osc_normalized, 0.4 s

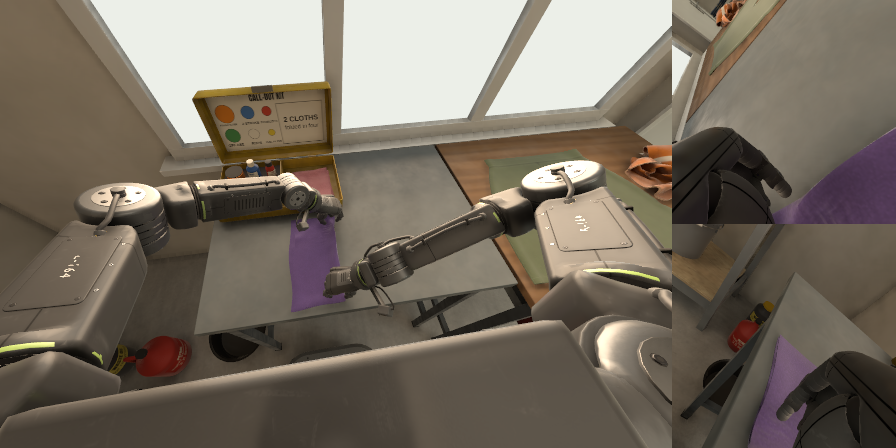R 286 -42 21, 0 0 -100, 17 99 0, 17, tips 13 19 104, 13 60 105, 6 36 63, -8 34 55, -18 33 50. L 517 -54 20, 12 1 -99, -13 99 0, 16, tips 13 -19 104, 12 -60 105, 6 -36 62, -8 -35 55, -18 -34 49. Base. Head -9 56. Camera 124 -11 596, 55 -8 -83, -15 -99 0

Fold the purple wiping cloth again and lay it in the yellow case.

[0.001, -0.003, 0.135, 0.000, 0.000, 0.000, 0.39, 0.000, -0.032, 0.000, 0.004, 0.028, 0.000, 0.000, 0.000, 0.000, 0.001, -0.002, 0.006, 0.000, 0.000, 0.000, -0.003, 0.005, 0.133, 0.000, 0.000, 0.000, 0.37, -0.001, 0.042, -0.002, 0.001, -0.037, 0.000, 0.000, 0.000, 0.000, 0.000, 0.007, 0.003, 0.003, 0.007, 0.003, 0.000, 0.000, 0.000, 0.000, 0.000]
